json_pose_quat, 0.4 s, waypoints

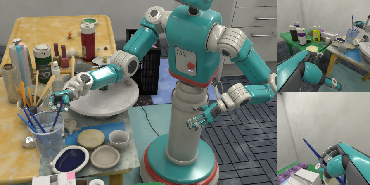R 626 -131 175, 71 67 -20, 70 -63 35, 0, tips 12 24 72, 12 34 73, 5 30 41, -6 29 37, -14 27 34. L 314 147 96, 17 -83 -53, -97 -22 4, 63, tips 10 8 81, 14 -69 82, 3 -70 83, -8 -70 80, -19 -69 68. Camera 1139 474 793, -68 -45 -58, -57 82 4
{"right": {"position": [0.626, -0.131, 0.175], "rotation": [0.124, -0.656, -0.413, -0.619], "gripper": 0.000, "thumb": [0.012, 0.024, 0.072], "index": [0.012, 0.034, 0.073], "middle": [0.005, 0.030, 0.041], "ring": [-0.006, 0.029, 0.037], "little": [-0.014, 0.027, 0.034]}, "left": {"position": [0.314, 0.147, 0.096], "rotation": [0.317, 0.690, -0.537, 0.367], "gripper": 0.063, "thumb": [0.010, 0.008, 0.081], "index": [0.014, -0.069, 0.082], "middle": [0.003, -0.070, 0.083], "ring": [-0.008, -0.070, 0.080], "little": [-0.019, -0.069, 0.068]}}

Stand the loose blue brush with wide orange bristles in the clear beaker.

{"right": {"position": [0.627, -0.133, 0.155], "rotation": [0.122, -0.658, -0.410, -0.619], "thumb": [0.012, 0.030, 0.069], "index": [0.013, 0.029, 0.070]}}
